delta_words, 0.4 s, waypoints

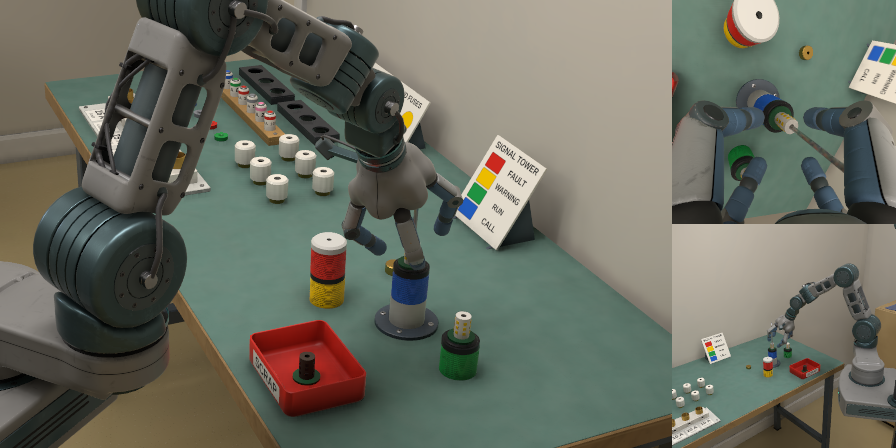R 128 699 1305, 29 88 38, 94 -34 8, 65, tips 0 -42 158, 42 0 158, 0 42 158, -42 0 157. Base. Camera 852, 2 47 88, 100 -5 0

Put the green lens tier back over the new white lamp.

R right 34 down 33 near 114 tipaway 1 cw 13 open 1t500500500i500500500m500500500r500500500 B500500500
